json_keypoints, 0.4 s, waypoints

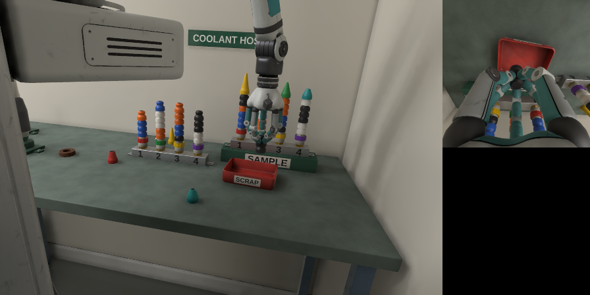R 548 9 1004, 1 0 -100, 27 96 0, 18, tips 0 -15 146, 16 -6 146, 11 14 146, -10 15 146, -16 -5 145. Base. Camera -85 -428 1231, 68 65 -33, 70 -71 6
{"arm": {"points": [547.1, 9.1, 1123.9, 542.8, -9.3, 1004.0, 553.1, 26.8, 1003.9], "thumb": [0.0, -15.4, 145.5], "index": [16.2, -5.8, 146.3], "middle": [10.5, 13.8, 146.1], "ring": [-9.5, 14.8, 146.1], "little": [-16.0, -4.8, 145.5]}, "base": [0.0, 0.0, 0.000]}

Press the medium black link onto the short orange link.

{"arm": {"points": [511.1, 94.2, 1169.5, 504.0, 67.8, 1049.4, 518.6, 121.0, 1049.5], "thumb": [0.0, 18.0, 117.6], "index": [-27.8, 11.0, 98.4], "middle": [-17.4, -23.3, 98.8], "ring": [16.1, -24.7, 99.1], "little": [27.1, 8.0, 100.5]}, "base": [0.1, 0.0, 0.000]}
